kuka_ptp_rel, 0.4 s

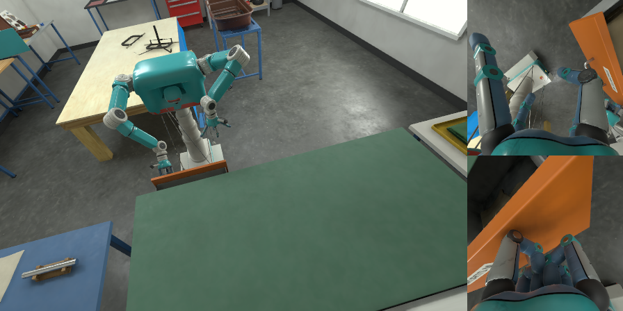R joints 90 24 -130 91 -161 53 133, 563 -143 126, 75 2 -66, -66 -10 -74, 0, tips 0 -9 74, 10 0 60, 0 3 66, -10 0 60. L joints 111 59 -115 113 -75 58 73, 427 219 302, 0 0 -100, 99 14 0, 53, tips 0 34 123, 93 0 112, 0 -33 123, -92 0 112. Torso joints 381. Base. Camera 1413 239 1190, -65 4 -76, 20 97 -12

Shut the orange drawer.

R: PTP_REL {A1 -0.06, A2 -0.07, A3 -0.01, A4 -0.27, A5 0.08, A6 -0.22, A7 -0.08}
R: SET_index({index_x 0.0, index_y 0.0, index_z -0.5})
R: SET_ring({ring_x -0.5, ring_y 0.0, ring_z -0.5})
L: PTP_REL {A1 -0.12, A2 -0.11, A3 0.03, A4 -0.27, A5 0.11, A6 0.03, A7 -0.21}
SET_base({forward 3.2, left 0.0, turn_left 0.00})
